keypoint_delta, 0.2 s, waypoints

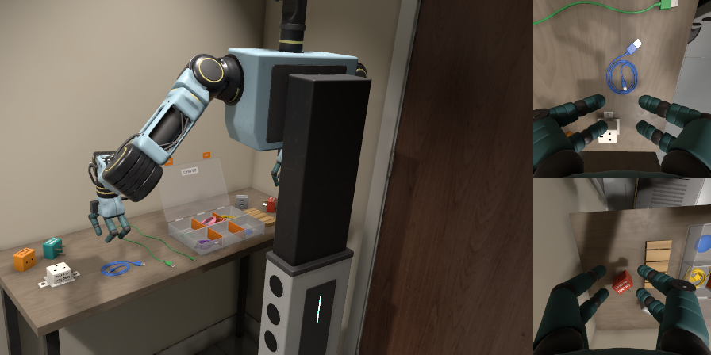R 118 568 1602, 0 100 0, -74 0 -67, 40, tips 19 -28 131, 19 28 131, -19 28 131, -19 -28 131. L -386 606 1133, 0 100 0, 71 0 -71, 36, tips 19 26 110, 19 -26 111, -19 -26 110, -19 26 110. Base. Camera 1465, 3 33 95, 100 -8 0

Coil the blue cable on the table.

R500500500504500503497500497t500500500i500500500m500500500r500500500 L506532505498499508502499492t500496499i500503498m500504499r500496499 B500500500
